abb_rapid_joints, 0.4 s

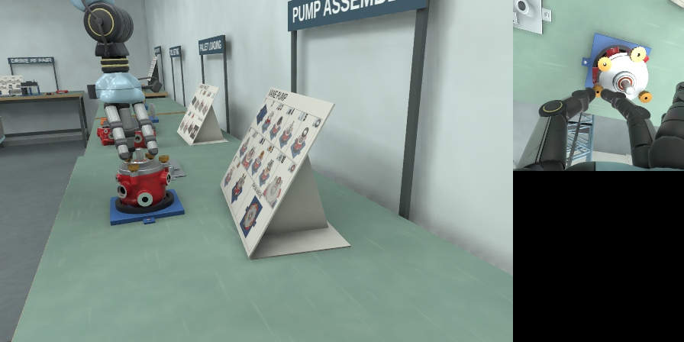R joints -4 14 -24 137 12 30 56, 468 -126 142, 1 0 -100, 9 -100 0, 8, tips 0 -17 177, 30 126 155, 0 14 179, -30 126 155. Torso joints 528. Base. Camera 378 -1063 338, 40 87 -28, 91 -42 -2
MoveAbsJ [-4.4,14.2,-23.7,136.5,11.8,30.5,55.7], vmax, fine, tool0;
g_MoveTo 7.6;
Set_thumb [0.0,-17.1,176.6];
Set_index [30.3,126.2,155.4];
Set_middle [0.0,13.8,178.7];
Set_ring [-30.3,125.8,155.2];
Set_torso [528.0];
Set_base [0.0,0.0,0.0];

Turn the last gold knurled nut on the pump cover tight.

MoveAbsJ [-13.7,16.0,-33.9,136.7,18.0,30.8,95.5], vmax, fine, tool0;
g_MoveTo 9.3;
Set_thumb [0.0,-16.1,174.5];
Set_index [30.3,125.6,155.8];
Set_middle [0.0,16.2,176.5];
Set_ring [-30.3,125.3,155.6];
Set_base [0.1,0.0,0.0];
